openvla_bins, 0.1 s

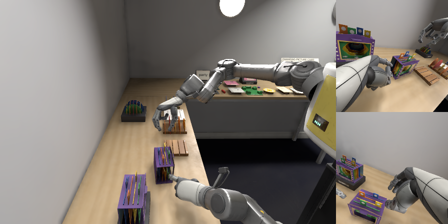R -14 71 843, -11 99 11, -99 -9 -14, 29, tips 15 28 134, 26 73 135, 6 74 135, -11 44 71. L 75 270 724, 10 23 97, 99 9 -13, 0, tips 27 -85 102, 31 -119 131, 6 -43 70, -10 -40 64. Base. Camera 1496, 2 -89 -46

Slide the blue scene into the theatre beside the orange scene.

131 122 133 128 128 128 74 128 128 128 128 128 128 128 128 128 128 128 128 128 128 128 128 128 128 0 128 128 128 128 128 128 128 128 128 128 128 128 128 128 128
